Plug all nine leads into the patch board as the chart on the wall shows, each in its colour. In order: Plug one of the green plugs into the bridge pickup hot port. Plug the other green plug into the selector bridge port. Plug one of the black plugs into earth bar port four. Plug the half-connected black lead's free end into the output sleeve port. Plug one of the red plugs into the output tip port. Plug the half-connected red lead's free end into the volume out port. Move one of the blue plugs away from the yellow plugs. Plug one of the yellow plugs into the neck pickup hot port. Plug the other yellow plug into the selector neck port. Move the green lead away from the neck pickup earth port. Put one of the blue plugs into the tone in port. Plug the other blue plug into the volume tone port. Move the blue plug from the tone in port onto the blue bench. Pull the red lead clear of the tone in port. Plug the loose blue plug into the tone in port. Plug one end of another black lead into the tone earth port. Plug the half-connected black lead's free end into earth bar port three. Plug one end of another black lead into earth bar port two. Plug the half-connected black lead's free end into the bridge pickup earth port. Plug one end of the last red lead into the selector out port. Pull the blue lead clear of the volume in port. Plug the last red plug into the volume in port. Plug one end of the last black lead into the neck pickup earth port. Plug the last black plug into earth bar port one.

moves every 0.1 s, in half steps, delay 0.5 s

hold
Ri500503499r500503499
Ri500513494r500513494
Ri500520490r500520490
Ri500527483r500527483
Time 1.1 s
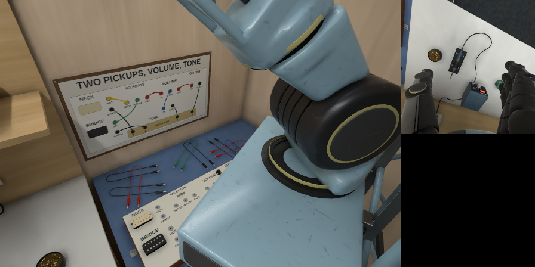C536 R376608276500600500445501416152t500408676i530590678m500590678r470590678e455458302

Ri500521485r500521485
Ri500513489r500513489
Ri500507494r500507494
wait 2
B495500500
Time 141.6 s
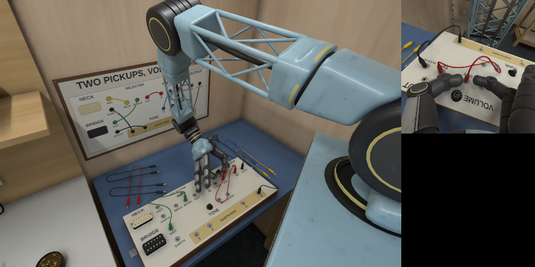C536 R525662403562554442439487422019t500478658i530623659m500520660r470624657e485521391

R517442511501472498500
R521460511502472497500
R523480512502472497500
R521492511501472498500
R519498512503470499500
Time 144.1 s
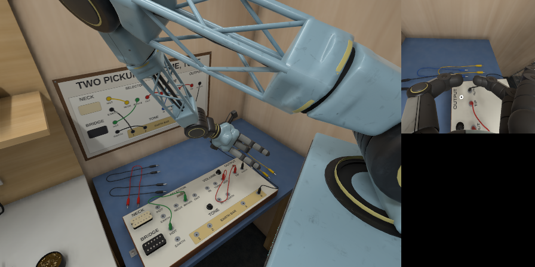C536 R549638423569562537552494415019t500478658i530622659m500520660r470624657e461500345

R525496516481472523500e509516539
R528500520479472522500e521508560
R529508518478474520500e532504577
R527518517478472517500e543504590
R527532517478472517500e548512596
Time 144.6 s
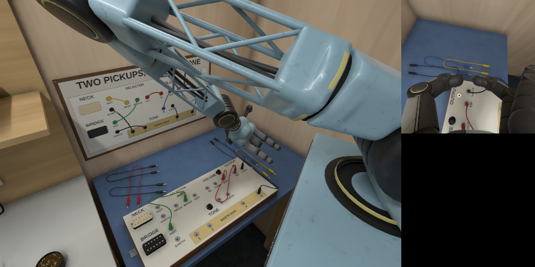C536 R554638426548578541569495428019t500478658i530622659m500520660r470624657e459503342

R526546519475474517500e556522603
R526560519475474517500e559534605
R526566519474472515500e563540603
R527570517474472512500e564548594
R523566516474474512500e561548583
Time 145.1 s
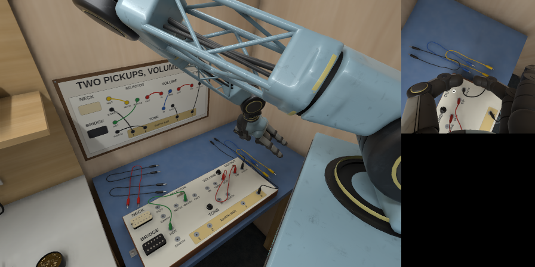C536 R561642431522592532587497451019t500478658i530622659m500520660r470624657e467507363

R519560514475474510500
R516546512479476508500
R511532509485482505500
R507518504491488504500
R502508501
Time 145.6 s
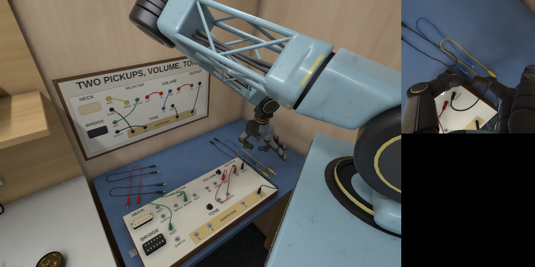C536 R567659435505599512596499473019t500478658i530622659m500520660r470624657e482518387

hold
hold
hold
R501514503
R500530504
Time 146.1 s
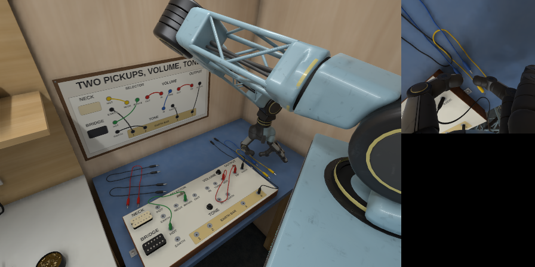C536 R569667436500600500599500488019t500478658i530622659m500520660r470624657e489525395

R500544504498498499500
R500546504
R501540503
R501530498
R500518500
R500512500
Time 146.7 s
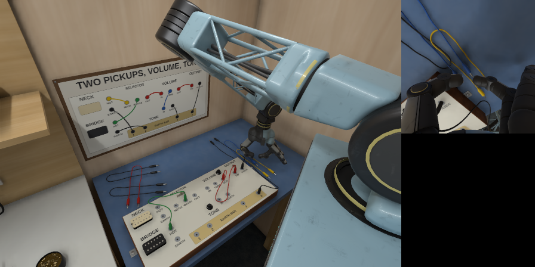C536 R569672437500600500599500488019t500478658i530622659m500520660r470624657e490529397

hold
hold
hold
Rt500502500i500503497m500499500
Rt500505500m500495500
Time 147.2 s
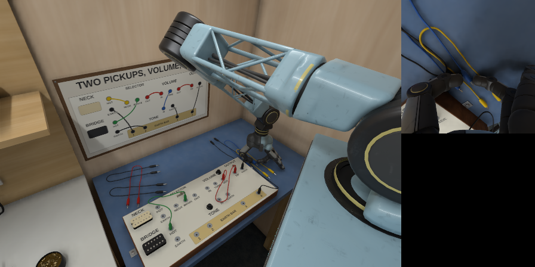C536 R569679437500600499599500489019t500478658i530622659m500520660r470624657e491535398

hold
Rt500504500i500503497m500495500
Rt500504500m500495500
Rm500495500
Rt500499500m500499500
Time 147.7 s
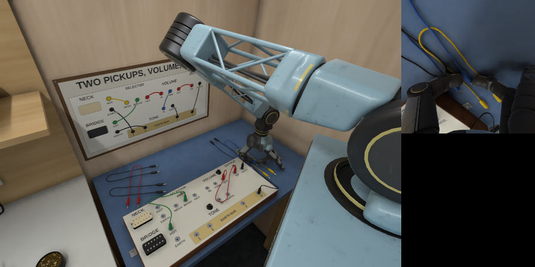C536 R569680437500600499599500489016t500479658i530622660m500518660r470624657e491535398

Rt500506496i500502498m500489494r500497503
Rt500513492i500498501m500479486r500494505
Rt500518489i500495504m500473481r500493506
Ri500493505r500492506
Rt500518489i500493505r500492506
